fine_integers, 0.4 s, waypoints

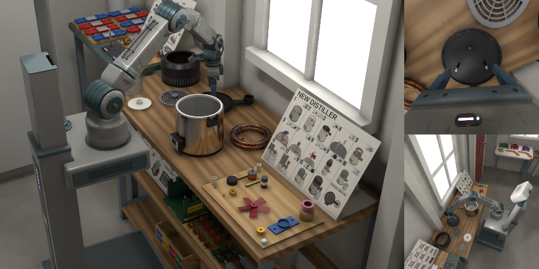R 603 245 80, 0 -1 -100, 37 93 -1, 100. Base. Camera -460 -1819 1363, 37 75 -55, 90 -44 0
60327,24474,7986,5843,30818,-160,10013,0,0,0

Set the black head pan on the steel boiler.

60289,24348,4200,5734,30818,-147,10013,-2,2,3
